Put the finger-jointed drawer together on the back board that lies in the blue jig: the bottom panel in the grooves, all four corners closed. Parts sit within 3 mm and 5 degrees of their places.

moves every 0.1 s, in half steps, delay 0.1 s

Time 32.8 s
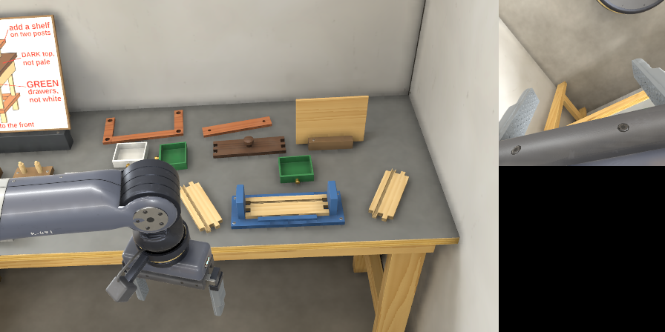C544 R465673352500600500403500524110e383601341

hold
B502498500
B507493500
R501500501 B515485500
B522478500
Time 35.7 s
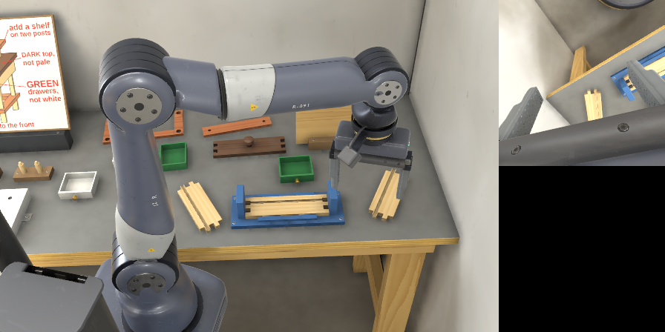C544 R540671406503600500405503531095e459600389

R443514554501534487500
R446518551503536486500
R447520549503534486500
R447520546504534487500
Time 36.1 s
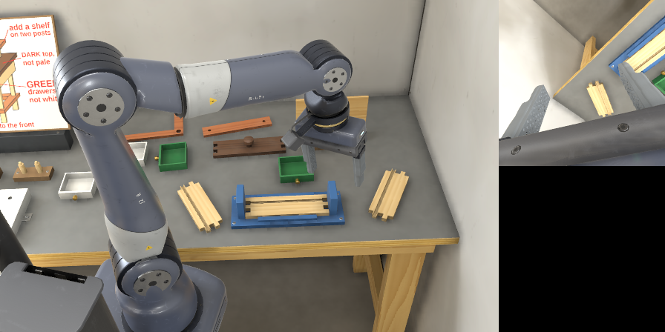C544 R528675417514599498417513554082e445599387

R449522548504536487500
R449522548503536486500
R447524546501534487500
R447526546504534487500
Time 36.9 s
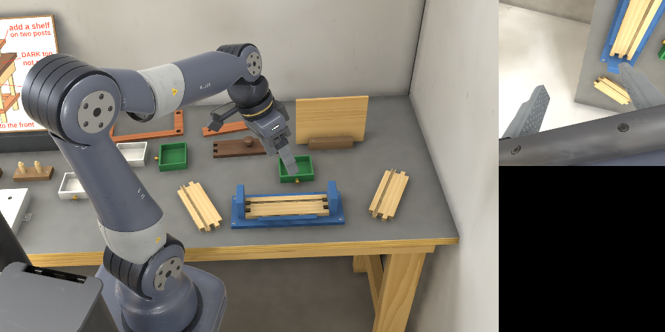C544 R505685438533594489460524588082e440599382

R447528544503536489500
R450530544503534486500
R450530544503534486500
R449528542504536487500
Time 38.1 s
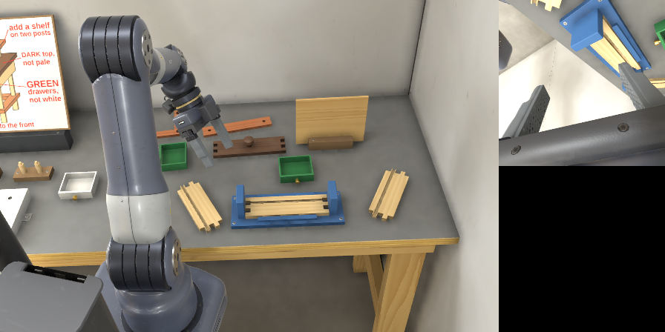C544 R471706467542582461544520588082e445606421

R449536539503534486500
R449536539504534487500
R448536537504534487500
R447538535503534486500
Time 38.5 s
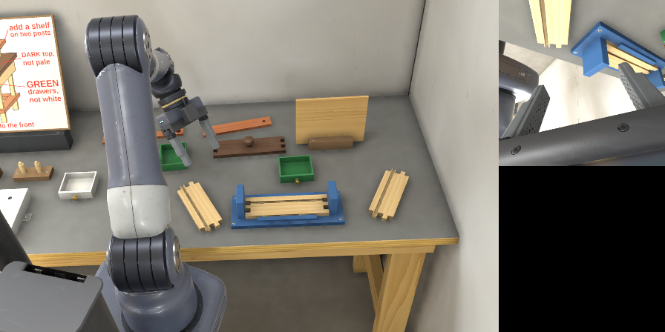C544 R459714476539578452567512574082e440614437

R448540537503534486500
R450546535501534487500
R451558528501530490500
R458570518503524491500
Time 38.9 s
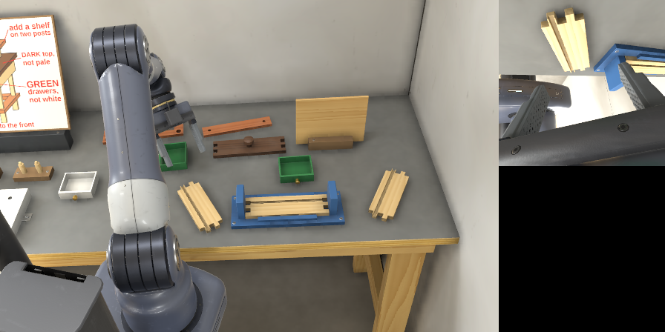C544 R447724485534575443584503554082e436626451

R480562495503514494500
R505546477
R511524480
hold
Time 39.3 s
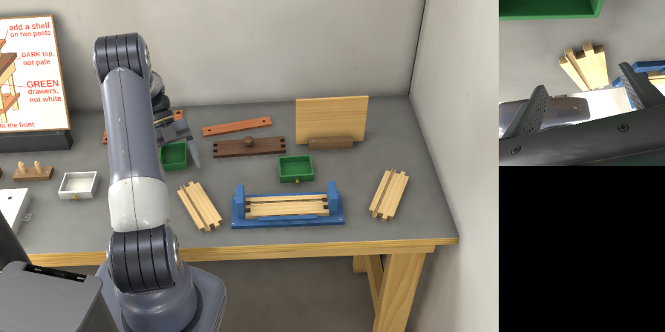C544 R444736484531574441589500546082e433634458

hold
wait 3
R503498497
hold
R501498496
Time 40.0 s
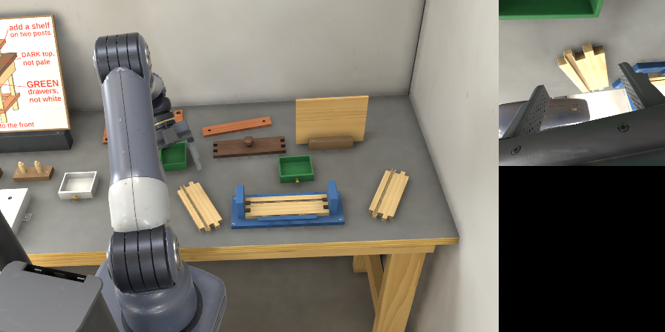C544 R444736483531574441589500547082e434634458

hold
hold
hold
R510512487
R518526476
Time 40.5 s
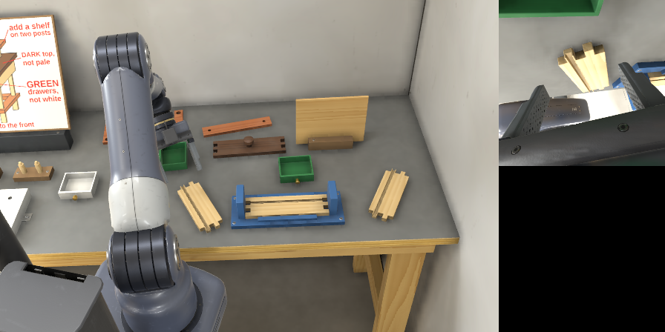C544 R444736483531574441589500547082e434634457

R522532471
R519532471
R514526477
R510518484
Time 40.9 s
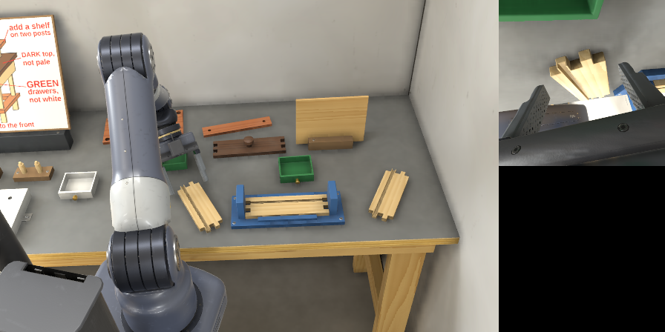C544 R448743478531574441588500547082e435635458

R505508491
hold
hold
R500498497500498500460
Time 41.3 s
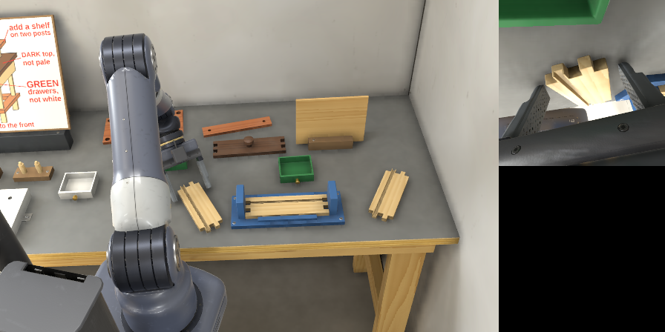C544 R449745476531574441589500547082e436635459

R500498497500498500460
R501498499500500500460
R501498499500500500460
R501500499500500500460
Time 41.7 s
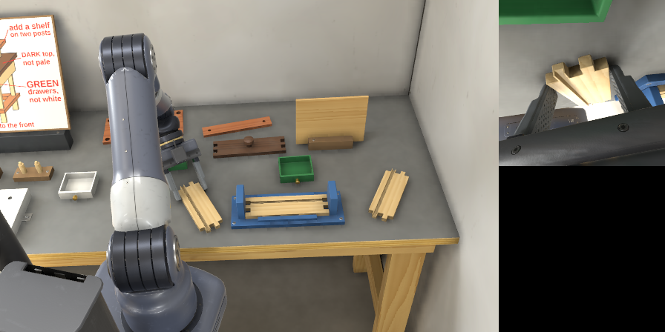C544 R449745476532574441588500547060e436635459

R501500499500500500490
R501500499500500500490
R501500499500500500490
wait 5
R501470499
R504438496
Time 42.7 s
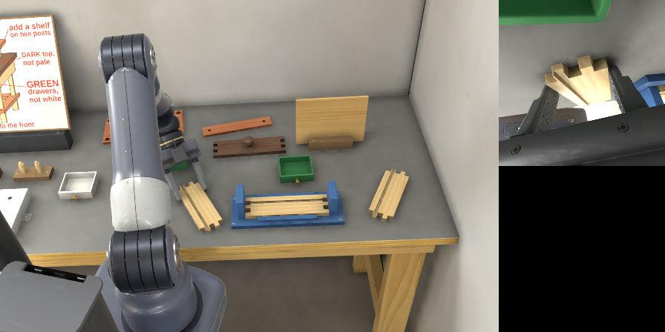C544 R449745476532574441588500547059e436635459

R515416484
R526406473499500501500
R536408465494496503500
R539420462489490506500
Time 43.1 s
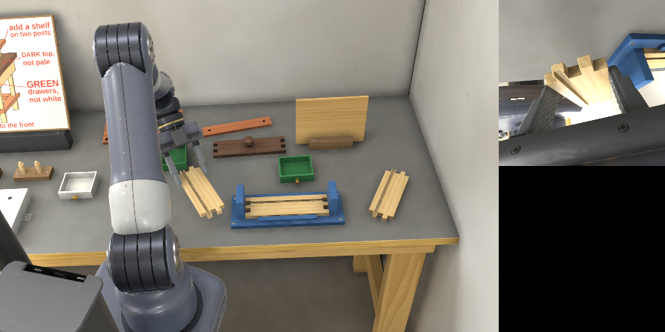C544 R453726472531575441588501548059e438624449

R532440470482482510500
R524458478476478513500
R519470483473476513500
R518472484473476513500
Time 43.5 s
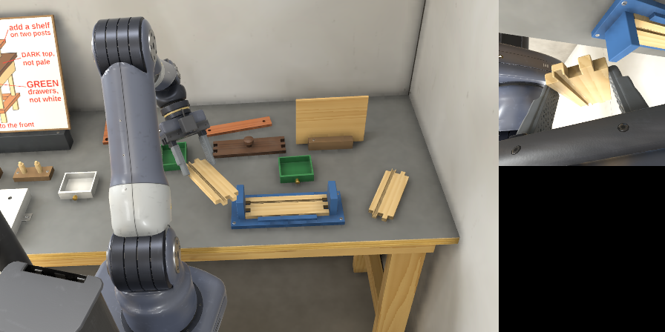C544 R460714466534568435580516558059e441618441

R518474484473476513500
R518474484475476515500
R519474485475476515500
R519472485475476515500
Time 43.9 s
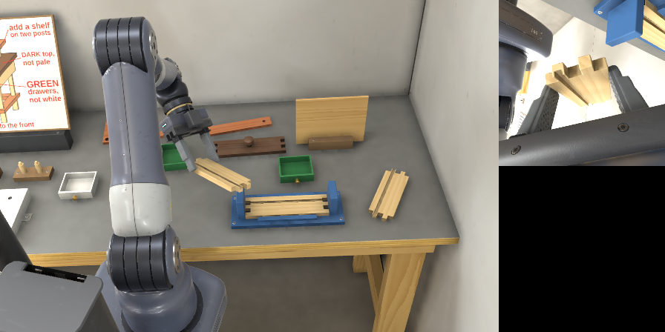C544 R463708463539559430565536567059e442618442

R521472487475476515500
R521474487475476515500
R521474487473474513500
R522474485473474513500
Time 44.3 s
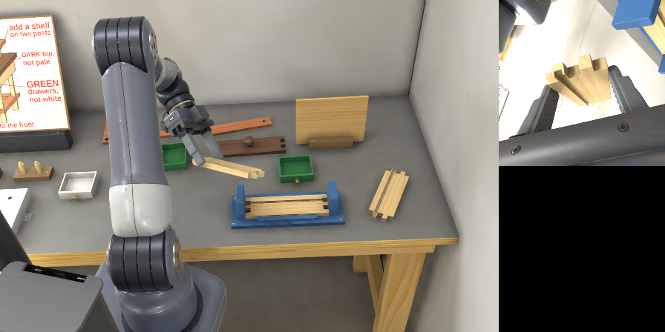C544 R468703460546550427547556568059e442617441

R524474487475476515500
R524474490476476513500
R524474490476476513500
R524476490475476515500
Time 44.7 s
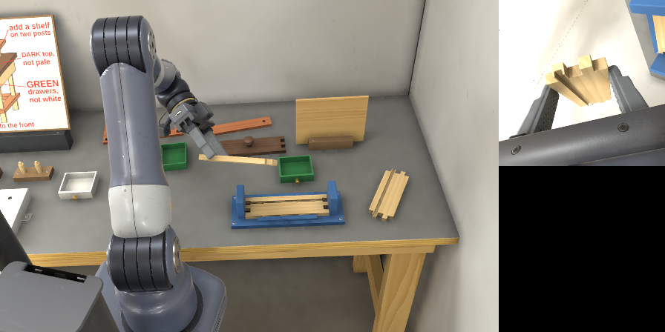C544 R473697458555542428527573563059e442616439

R524476490475476515500
R525476491473476513500
R525478491475476515500
R525478491475476515500
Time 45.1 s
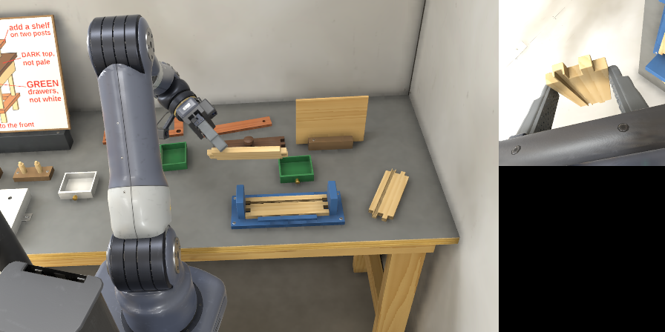C544 R478692456564535431508586550059e442614436

R527478492476476513500
R525478494476476513500
R527480492475476515500
R528480494475474515500
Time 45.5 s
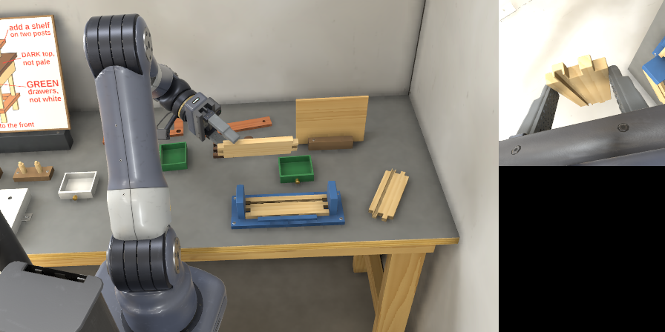C544 R484688454572530438489594533059e442611432

R528480497475476515500
R528482497475476515500
R528484497476476513500
R528484497476476513500
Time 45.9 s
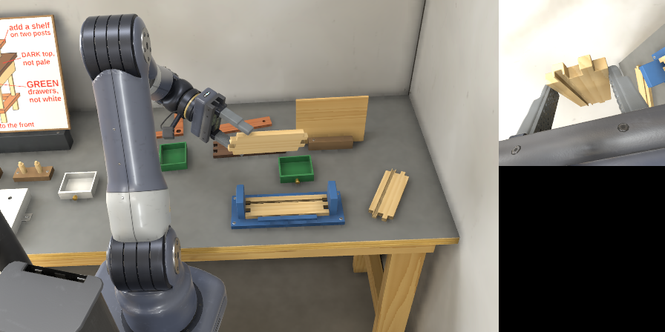C544 R490684454580528447474596511059e443608426

R530484498475476515500
R530484498475474515500
R528486499473474513500
R530486501473476513500
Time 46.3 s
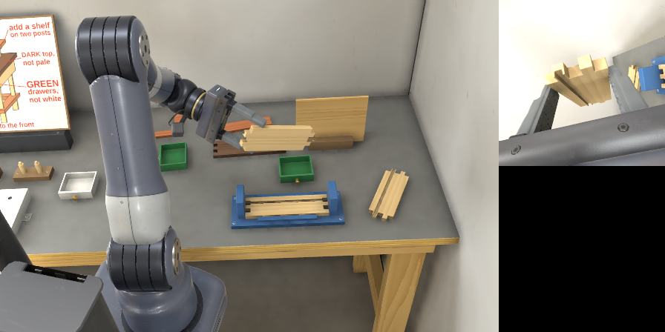C544 R496680453586528458464592487059e444605419

R531488502476476513500
R531490502476476513500
R530490501475476515500
R530490501475476515500
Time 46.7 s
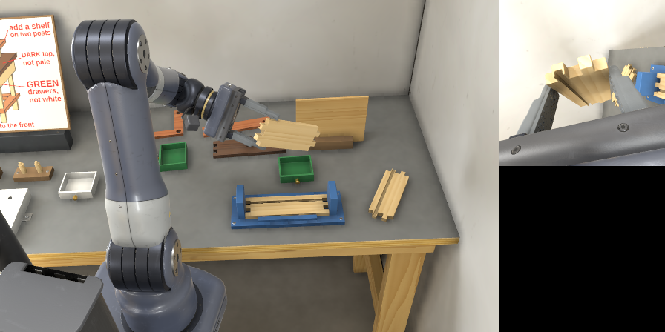C544 R503678454590530468459583462059e445603413

R530492501475476515500
R530496504475476515500
R531496505476476513500
R530496506476476513500
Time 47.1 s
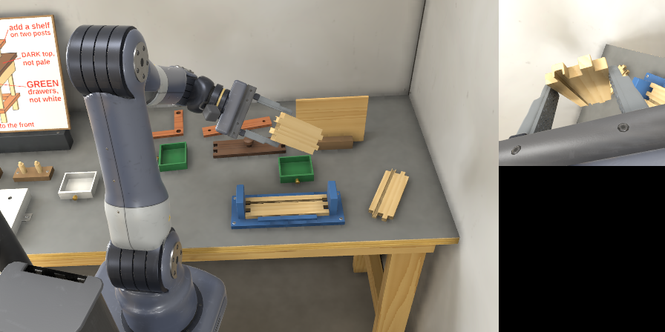C544 R510677454591536478459568440059e446601405

R530498506475474515500
R530500506475474515500
R528502505476476513500
R528504505475476515500
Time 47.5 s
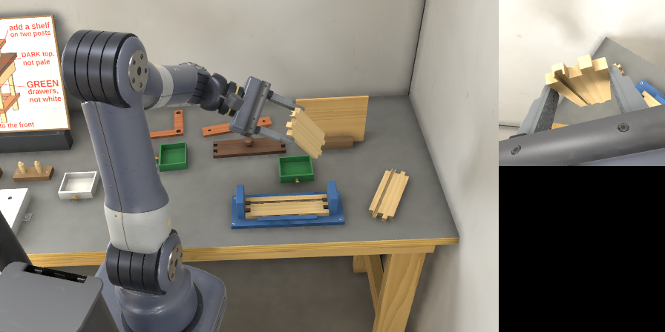C544 R516677456590542488465551421059e446600399

R528506505475476515500
R528508505478476515500
R527512506475476515500
R526514508475476515500
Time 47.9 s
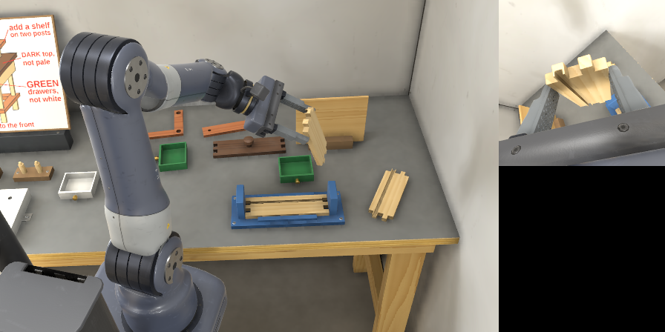C544 R522678457586551495476531408059e447600396

R524518507475476515500
R521522504476476513500
R518530504476476513500
R516538504478476515500
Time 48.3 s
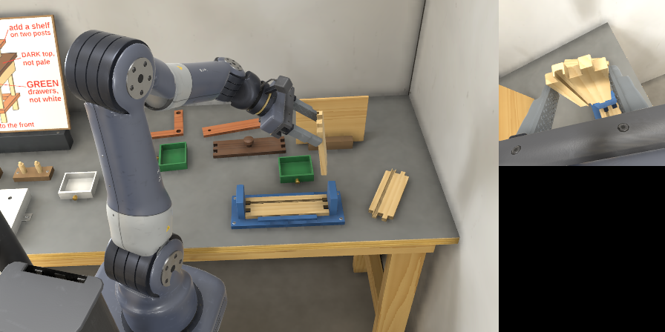C544 R528683459580560500492511401059e449600397

R509546503485484510500
R503548500493492504500
R501530499496496502500
R500510497
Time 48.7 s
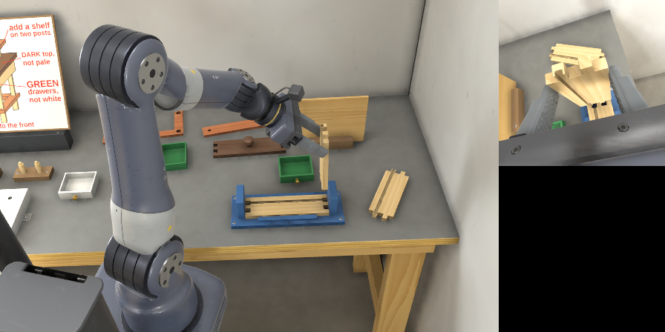C544 R529693459576565502502500400059e452601402

hold
hold
R500498500
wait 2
R500498500
hold
R500500500
R500500500
hold
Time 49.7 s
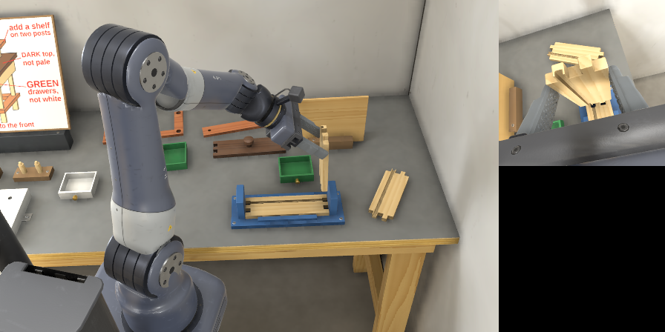C544 R529693459576565501502500400059e453601403

R503514500
R507542501500502500500
R507560501
R504558498
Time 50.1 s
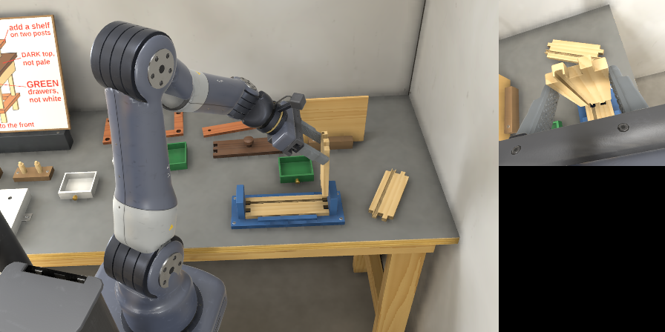C544 R530699460576565501501500400059e455602406

R500542497
hold
R499502499
hold
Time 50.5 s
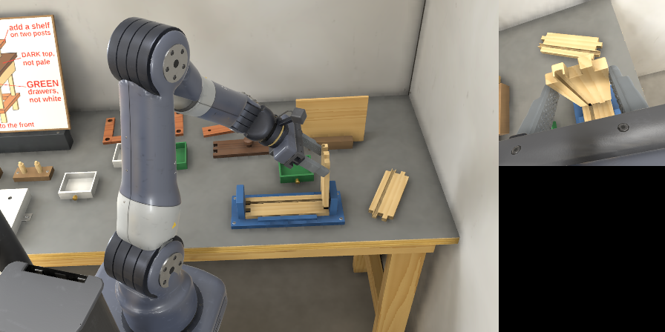C544 R531707460576565501501500400059e458604412

R500500500
R503500500
R507502501
R507504501
R504506501
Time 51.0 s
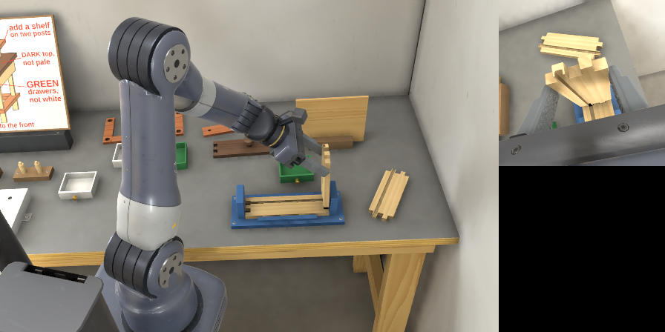C544 R531707460576565501501500400059e459604413

R503506500
R501508499
R501510499
R501512499
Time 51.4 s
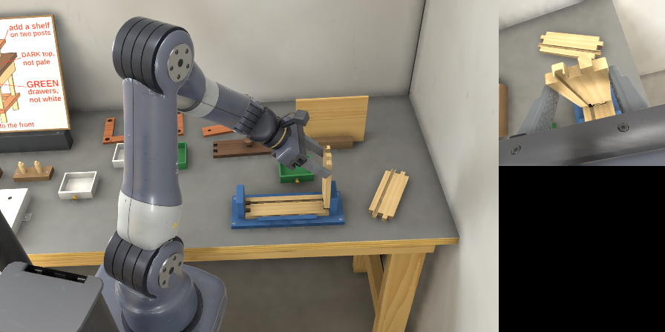C544 R532709460576565501501500400059e460605414

R500514497
R499514499
R500510500
hold
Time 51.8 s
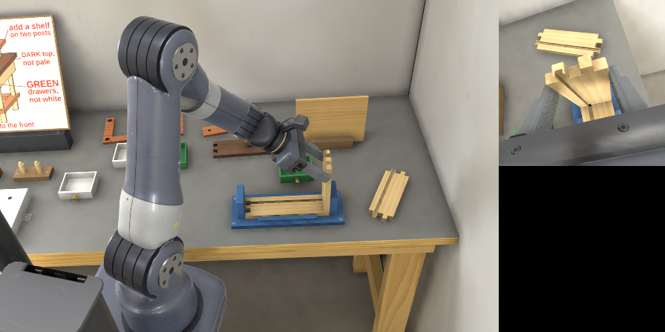C544 R532712460576565501501500400059e461606417

hold
R500504500500500500523
hold
hold
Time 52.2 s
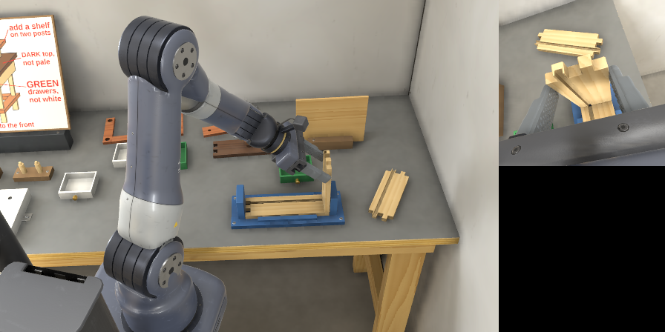C544 R532712460576565501501500400064e461606417

hold
hold
hold
hold
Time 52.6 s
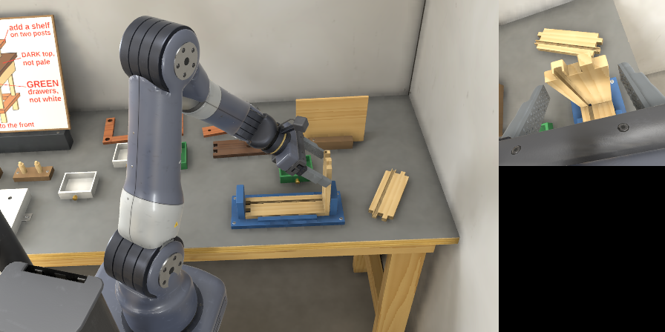C544 R532712460576565501501500400082e462606417

hold
hold
hold
R500500497
hold
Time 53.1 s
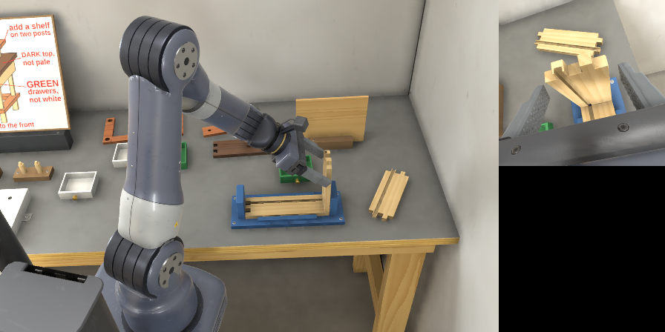C544 R532712460576565501501500400082e462606417

hold
hold
R482478499
R465452497501500501500
